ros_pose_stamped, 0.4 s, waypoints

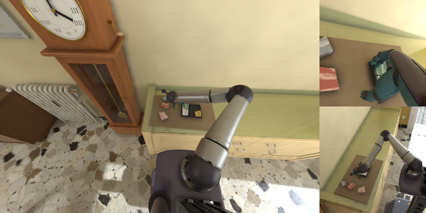R 567 37 82, 0 0 -100, 75 -66 0, 69, tips 15 5 125, 24 89 126, 6 89 125, -10 40 66, -21 39 59. Base. Camera 15 157 820, 58 3 -82, 5 -100 0
pose: {position: {x: 0.5667, y: 0.0370, z: 0.0822}, orientation: {x: 0.911, y: 0.413, z: -0.001, w: 0.000}}
gripper: {position: 0.0693}
thumb: {thumb_x: 0.0153, thumb_y: 0.0046, thumb_z: 0.1247}
index: {index_x: 0.0238, index_y: 0.0888, index_z: 0.1255}
middle: {middle_x: 0.0061, middle_y: 0.0889, middle_z: 0.1253}
ring: {ring_x: -0.0101, ring_y: 0.0400, ring_z: 0.0662}
little: {little_x: -0.0213, little_y: 0.0388, little_z: 0.0594}
base: {forward: 0.0000, left: 0.0000, turn_left: 0.000}

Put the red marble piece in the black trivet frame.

pose: {position: {x: 0.5971, y: 0.1386, z: 0.0756}, orientation: {x: 0.793, y: 0.610, z: -0.001, w: -0.003}}
gripper: {position: 0.0692}
thumb: {thumb_x: 0.0154, thumb_y: 0.0047, thumb_z: 0.1247}
index: {index_x: 0.0238, index_y: 0.0887, index_z: 0.1256}
middle: {middle_x: 0.0061, middle_y: 0.0888, middle_z: 0.1253}
ring: {ring_x: -0.0102, ring_y: 0.0400, ring_z: 0.0663}
little: {little_x: -0.0210, little_y: 0.0389, little_z: 0.0594}
base: {forward: 0.0000, left: -0.0001, turn_left: 0.000}
